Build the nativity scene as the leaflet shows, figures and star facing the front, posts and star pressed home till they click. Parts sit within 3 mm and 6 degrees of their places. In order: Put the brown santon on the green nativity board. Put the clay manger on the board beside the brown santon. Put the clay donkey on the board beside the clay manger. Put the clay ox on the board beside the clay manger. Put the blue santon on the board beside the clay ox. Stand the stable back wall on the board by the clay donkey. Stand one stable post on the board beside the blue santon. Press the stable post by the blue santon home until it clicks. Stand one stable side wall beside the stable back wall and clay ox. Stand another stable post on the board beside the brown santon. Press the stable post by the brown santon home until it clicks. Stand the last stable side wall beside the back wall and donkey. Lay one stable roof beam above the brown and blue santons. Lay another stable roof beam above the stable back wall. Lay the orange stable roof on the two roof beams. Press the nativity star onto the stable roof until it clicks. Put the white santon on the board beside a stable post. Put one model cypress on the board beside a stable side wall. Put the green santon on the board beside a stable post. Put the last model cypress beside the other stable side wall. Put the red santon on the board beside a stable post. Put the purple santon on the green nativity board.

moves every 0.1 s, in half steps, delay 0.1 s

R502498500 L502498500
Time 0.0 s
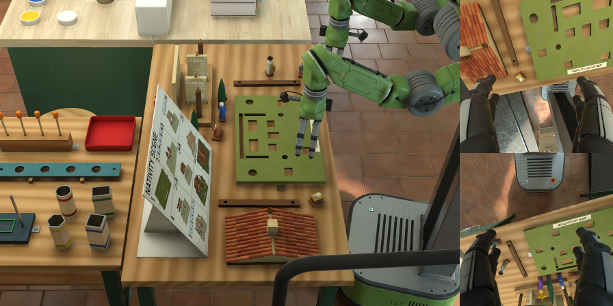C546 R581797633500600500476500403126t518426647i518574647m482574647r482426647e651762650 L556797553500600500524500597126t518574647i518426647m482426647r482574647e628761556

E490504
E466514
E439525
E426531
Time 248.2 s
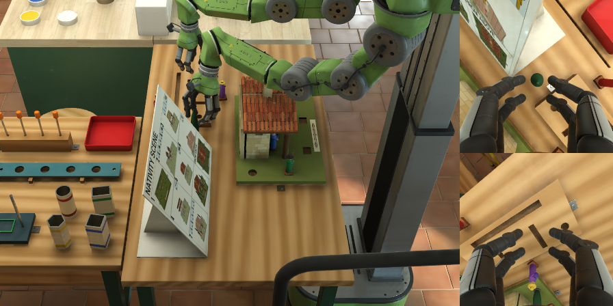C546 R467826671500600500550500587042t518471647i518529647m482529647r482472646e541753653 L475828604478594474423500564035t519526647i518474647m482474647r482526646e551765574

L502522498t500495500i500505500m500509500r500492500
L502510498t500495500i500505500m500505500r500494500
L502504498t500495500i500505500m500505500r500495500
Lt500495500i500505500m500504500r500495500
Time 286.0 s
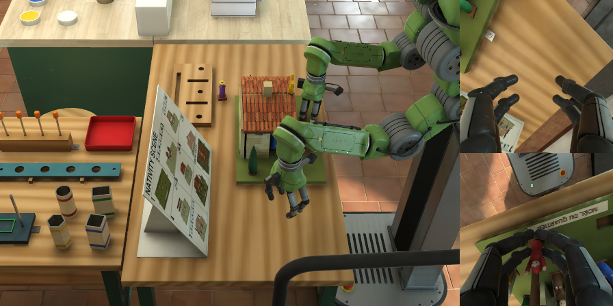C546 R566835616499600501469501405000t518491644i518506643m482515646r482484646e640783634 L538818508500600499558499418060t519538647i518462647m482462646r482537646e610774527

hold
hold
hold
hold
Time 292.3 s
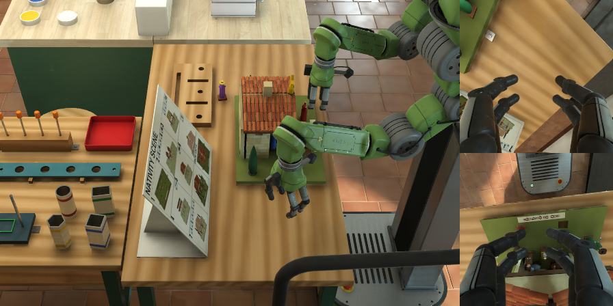C546 R567809601495600502497502400032t518476646i518523646m482523646r482477646e634774635 L538818508500600499558499418060t519538647i518462647m482462646r482537646e610774527

R488448408496448506500
R480440410496450506500r500498501
R472438413496452506500
R451450425496462504500
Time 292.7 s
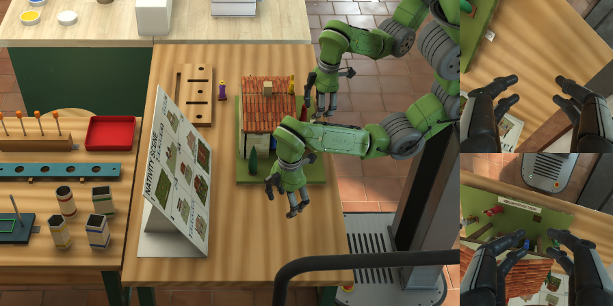C546 R564798582490599498534501406033t518475647i518524646m482524647r482476647e625769630 L538818508500600499558499418060t519538647i518462647m482462646r482537646e610773527

R429466437496474504500
R409480450
R397492466498494502500
R394492502496486504500
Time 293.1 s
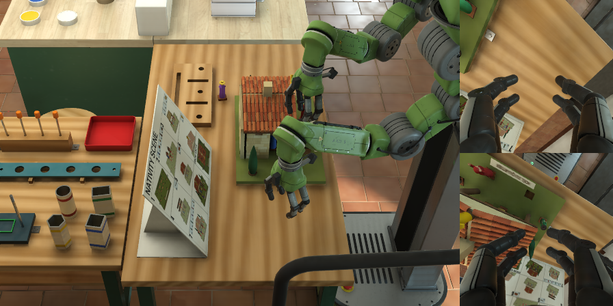C546 R548792569489599495548501412033t518475647i518525646m482524647r482476647e610764618 L538818508500600499558499418060t519538647i518462647m482462646r482537646e610773527

R399486538496472506500
R405482562494464506500
R409482572494462506500
R409482574494462506500
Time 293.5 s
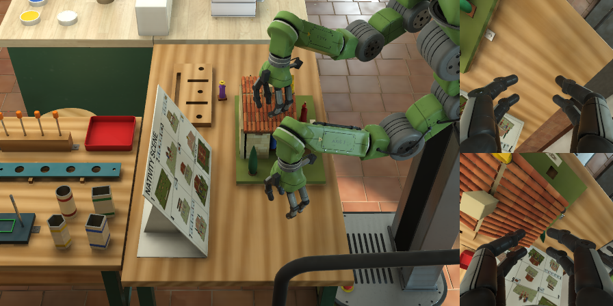C546 R527790576489599490565499424033t518475647i518525646m482524647r482475647e597761615 L538818508500600500558499418060t519538647i518462647m482462646r482537646e610773527

R409484574496464506500
R410490576498478506500
R416496580500492504500
R424508585500492502500
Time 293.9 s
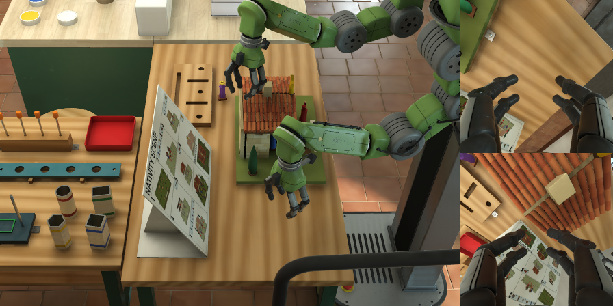C546 R508787592489598485580500440033t518475647i518525646m482524647r482475647e585756619 L538818508500600500558499418060t519538647i518462647m482462646r482537646e610773527

R436520587498482504500
R450536585494468506500
R462548583494454506500
R468556581494450504500
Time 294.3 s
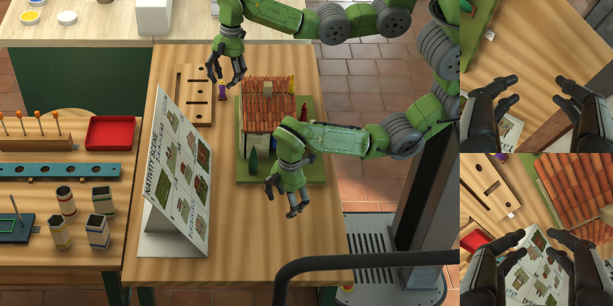C546 R495793609491598481589499455033t518475647i518525646m482524647r482475647e575754625 L538818508500600500558499418060t519538647i518462647m482462646r482537646e610773527

R470558581492452504500
R470558581492450504500
R470556577492450504500
R473550571494454502500e445452539 Le498502500
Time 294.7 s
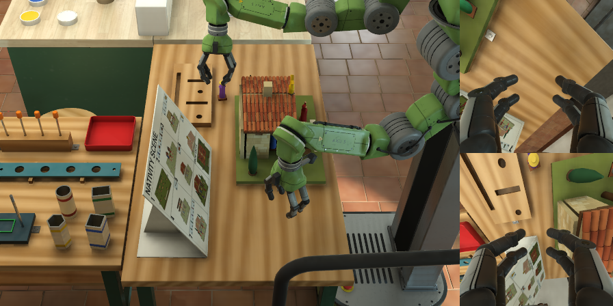C546 R489805625499596473600499491033t518475647i518525646m482524647r482475647e568752634 L538818508500600500558499418060t519538647i518462647m482462646r482537646e610773527

R481544566494462502500e449458537
R501536562496474502500e475490534
R523534560498484502500e503518530 Le498498500
R537526557
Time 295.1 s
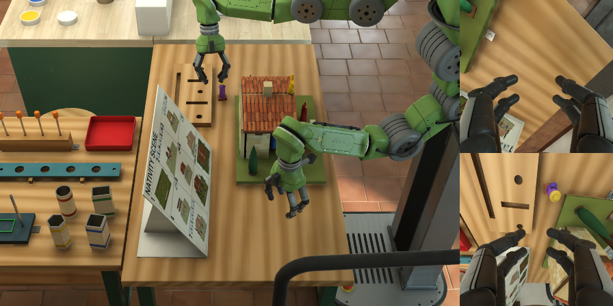C546 R487814638506595469599499516033t518475647i518525646m482524647r482475647e559746642 L538818508500600499558499418060t519538647i518462647m482462646r482537646e610774527

R541524551
R533528537
R522528522
R510520510
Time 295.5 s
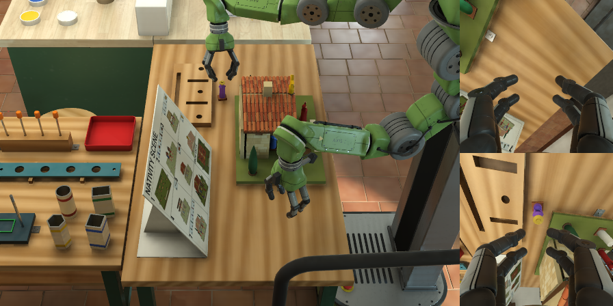C546 R494820648505595469599500517033t518475647i518525646m482524647r482475647e564751646 L538817509500600499558499418060t519538647i518462647m482462646r482537646e610773527

hold
hold
R504498498
hold
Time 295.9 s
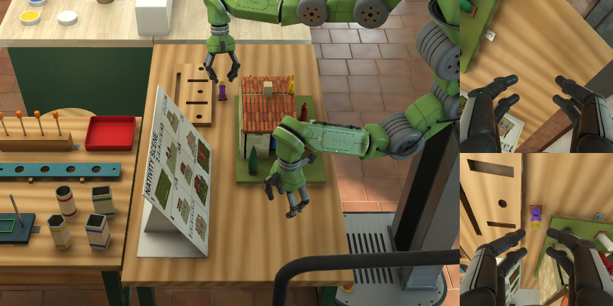C546 R494822648506595470599500517033t518475647i518525646m482524647r482475647e565752647 L538818508500600499558499418060t519538647i518462647m482462646r482537646e610773527

R504506496500496500500
R504514494500494500500
R504518496
R502522498
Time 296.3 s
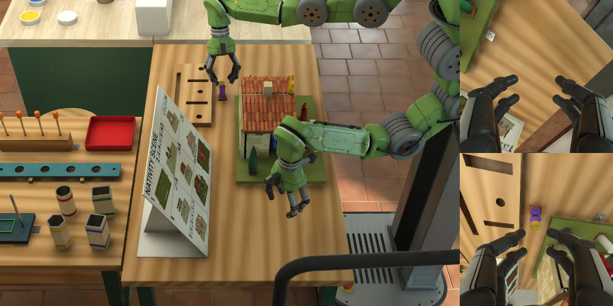C546 R495824648507595470598499520033t518475647i518525646m482524647r482475647e564752646 L538818508500600499558499418060t519538647i518462647m482462646r482537646e610773527

R502536500
R504548500
R504546500
R502538500t500503500i500498500m500497500r500503500
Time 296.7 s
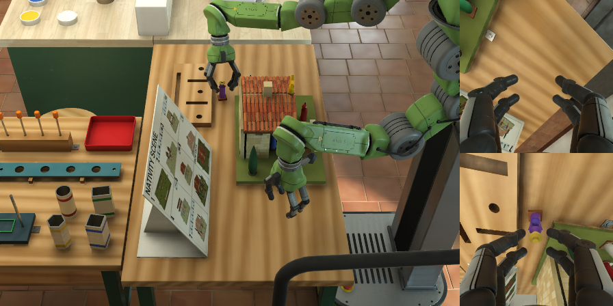C546 R495832648507595469598499520033t518475647i518525646m482524647r482475647e563754647 L538818508500600499558499418060t519538647i518462647m482462646r482537646e610773527

R502524500t500508500i500492500m500492500r500508500
R502510500t500512500i500488500m500488500r500512500
R502502500t500502499i500497499m500497499r500503499
Rt500505498i500492497m500492497r500508497
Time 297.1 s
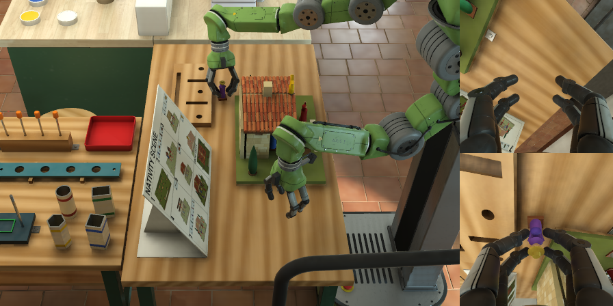C546 R495837648507595470598499520017t518484647i518517647m482516647r482484647e562755647 L538818509500600499558499418060t519538647i518462647m482462646r482537646e610773527

R504500498t500506497i500490496m500491496r500509496
hold
Rm500495499
Rr500502500
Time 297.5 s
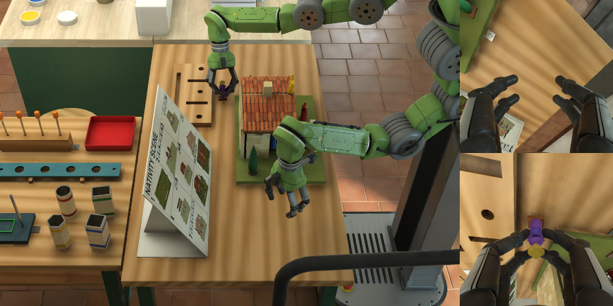C546 R495837648506595470598500520015t518484646i518515645m482508643r482492643e562756647 L538818508500600499558499418060t519538647i518462647m482462646r482537646e610773527

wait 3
R504498498
hold
hold
R504498500
hold
